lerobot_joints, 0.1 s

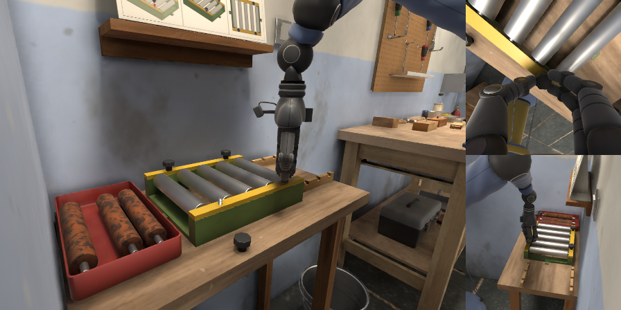R joints 131 26 -123 128 -58 22 -101, 581 -76 100, 0 0 -100, 31 -95 0, 19, tips 0 -24 175, 15 17 176, -15 18 176. Torso joints 516. Base. Camera 391 475 298, 51 -82 -27, -84 -53 2
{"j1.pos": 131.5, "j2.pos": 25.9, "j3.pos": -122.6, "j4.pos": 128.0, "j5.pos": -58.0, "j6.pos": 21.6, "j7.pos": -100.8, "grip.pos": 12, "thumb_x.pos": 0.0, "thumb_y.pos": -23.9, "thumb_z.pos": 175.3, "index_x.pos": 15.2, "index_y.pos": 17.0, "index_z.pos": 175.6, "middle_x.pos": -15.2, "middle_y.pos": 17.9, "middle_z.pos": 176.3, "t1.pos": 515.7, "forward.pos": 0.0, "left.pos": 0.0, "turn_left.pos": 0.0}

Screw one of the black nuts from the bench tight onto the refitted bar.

{"j1.pos": 130.8, "j2.pos": 26.5, "j3.pos": -121.7, "j4.pos": 128.0, "j5.pos": -59.1, "j6.pos": 21.5, "j7.pos": -76.1, "grip.pos": 3, "thumb_x.pos": 0.0, "thumb_y.pos": 2.5, "thumb_z.pos": 163.5, "index_x.pos": 15.2, "index_y.pos": 2.7, "index_z.pos": 170.3, "middle_x.pos": -15.2, "middle_y.pos": 1.2, "middle_z.pos": 170.0, "t1.pos": 515.9, "forward.pos": 0.0, "left.pos": 0.0, "turn_left.pos": 0.0}
